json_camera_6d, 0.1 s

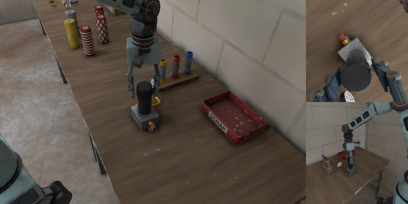R -30 -38 797, -2 73 68, -99 6 -9, 63. Base. Camera 662, 2 -73 -68
{"arm": {"position": [-0.030, -0.038, 0.797], "rotation": [0.104, 0.678, -0.727, -0.994, 0.058, -0.088], "gripper": 0.063}, "base": [0.000, 0.000, 0.000]}

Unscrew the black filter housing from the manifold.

{"arm": {"position": [-0.030, -0.038, 0.797], "rotation": [-0.359, 0.630, -0.689, -0.933, -0.258, 0.250], "gripper": 0.063}, "base": [0.000, 0.000, 0.000]}
